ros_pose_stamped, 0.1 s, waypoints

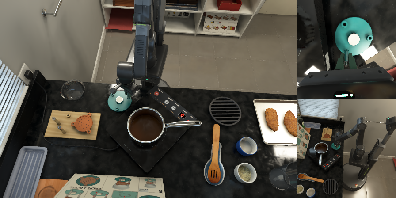R 379 -13 59, -1 0 -100, -42 -91 0, 13. Base. Camera 868 199 1010, -45 -9 -89, -24 97 3
pose: {position: {x: 0.3794, y: -0.0128, z: 0.0593}, orientation: {x: 0.977, y: -0.212, z: -0.003, w: 0.001}}
gripper: {position: 0.0131}
base: {forward: 0.0000, left: 0.0000, turn_left: 0.000}

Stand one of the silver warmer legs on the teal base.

pose: {position: {x: 0.3796, y: -0.0126, z: 0.0592}, orientation: {x: 0.977, y: -0.215, z: -0.001, w: 0.001}}
gripper: {position: 0.0361}
base: {forward: 0.0004, left: 0.0007, turn_left: 0.000}
